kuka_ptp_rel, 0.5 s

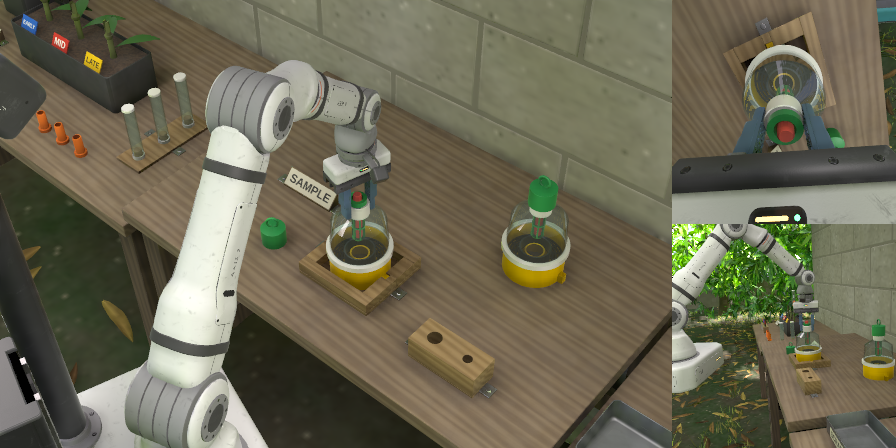R joints -36 36 95 0 49 124, 522 331 168, 0 0 -100, -100 -3 0, 38. Torso joints 551. Camera -85 -791 1371, 32 64 -70, 88 -48 -4

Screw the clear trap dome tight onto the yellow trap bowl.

PTP_REL {A1 0.00, A2 -0.25, A3 0.05, A4 -0.01, A5 0.17, A6 0.04}
GRIP(55.3)
